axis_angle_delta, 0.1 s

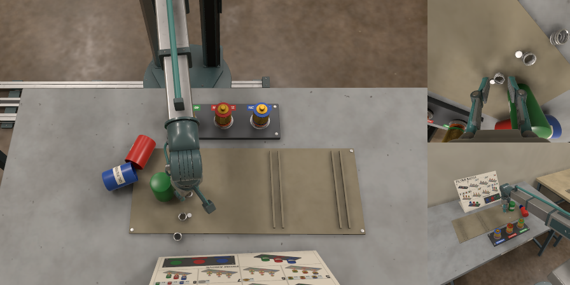R 786 72 27, -7 -6 -100, 65 -76 0, 37. Base. Camera 1167 167 1167, -42 -2 -91, 0 100 -2

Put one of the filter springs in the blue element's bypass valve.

position: 0.0 0.0 -0.1; gripper: 1.7
